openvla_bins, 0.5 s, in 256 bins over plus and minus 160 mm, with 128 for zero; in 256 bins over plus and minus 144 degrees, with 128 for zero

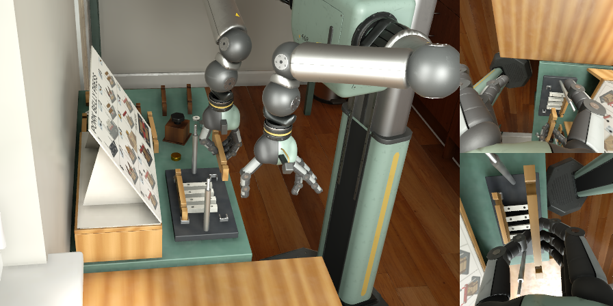R -23 -11 1661, -1 72 70, 99 -10 12, 9, tips 0 -15 145, 23 11 147, 0 11 146, -23 11 147. L 91 82 1445, -6 83 55, -98 4 -17, 96, tips 0 58 145, 23 -102 129, 0 -56 147, -23 -102 129. Base. Camera 1078, 6 -83 -55

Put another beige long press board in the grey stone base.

127 193 163 128 128 128 0 128 128 128 128 128 128 128 128 128 128 128 128 128 128 128 128 128 128 195 128 128 128 128 128 128 128 128 128 128 128 128 128 128 128
